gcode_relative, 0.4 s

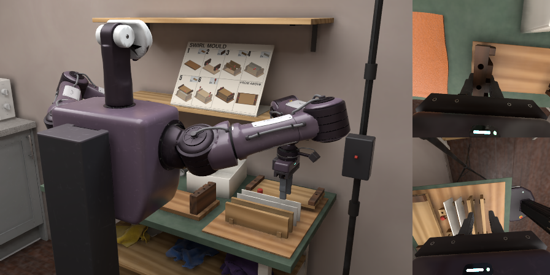R 448 -330 1030, 0 0 -100, -100 4 0, 34. L 500 250 945, 0 -1 -100, -4 -100 1, 31. Base. Camera -697 -659 1588, 84 45 -30, 48 -88 0

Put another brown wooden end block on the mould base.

T2 G91 G1 X-0.2 Y0.0 Z-10.7 A0.0 B0.0 C0.0 S0.4
